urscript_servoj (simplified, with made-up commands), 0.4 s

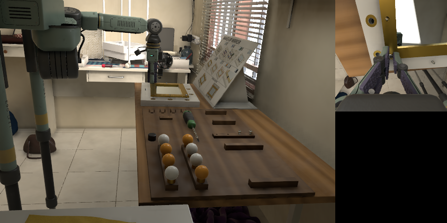R joints -105 106 93 92 74 87 -162, 516 459 54, 0 0 -100, -8 -100 0, 7. Torso joints 591. Base. Camera 493 -881 366, 7 94 -33, 100 -6 5
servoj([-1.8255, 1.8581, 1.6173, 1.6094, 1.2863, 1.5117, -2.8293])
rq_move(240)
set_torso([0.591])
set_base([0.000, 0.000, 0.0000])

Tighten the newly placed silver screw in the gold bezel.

servoj([-1.8274, 1.8102, 1.5734, 1.6081, 1.3305, 1.5552, -2.0808])
rq_move(255)
